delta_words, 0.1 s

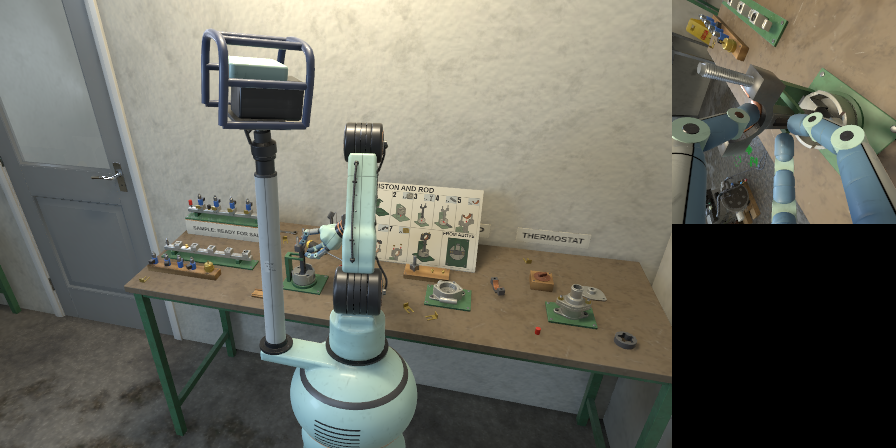R -123 855 1356, -76 62 21, 59 79 -17, 21, tips 0 -32 148, 10 6 147, -10 6 147. Base. Camera 996, -2 49 87, 100 3 0

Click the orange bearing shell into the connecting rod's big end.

R left 1 down 8 away 1 tipright 1 close 14t500510498i500500500m500500500 B500500500
